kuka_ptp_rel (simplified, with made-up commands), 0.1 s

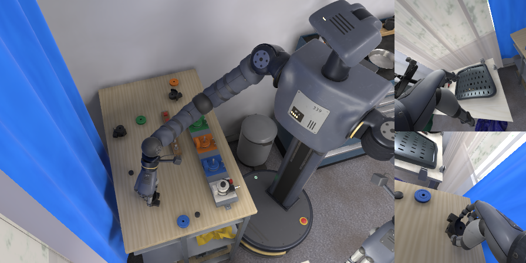R joints 33 28 -22 79 49 -68 -23, 624 -243 71, 0 0 -100, 82 57 0, 31, tips 15 16 124, 16 81 126, 7 43 68, -10 41 61, -21 40 55. L joints 79 96 -47 133 90 -83 39, 381 361 399, 0 0 -100, -100 0 0, 96, tips 15 12 123, 21 -106 124, 4 -106 125, -13 -107 122, -28 -104 102. Torso joints 845. Base. Camera 809 235 1199, -38 -43 -82, -75 66 0

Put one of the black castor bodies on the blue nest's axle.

R: PTP_REL {A1 -2.76, A2 1.95, A3 0.59, A4 5.27, A5 1.66, A6 -1.39, A7 0.01}
R: GRIP(16.1)
L: PTP_REL {A1 -0.06, A2 -0.08, A3 -0.05, A4 -0.09, A5 -0.09, A6 0.03, A7 -0.02}
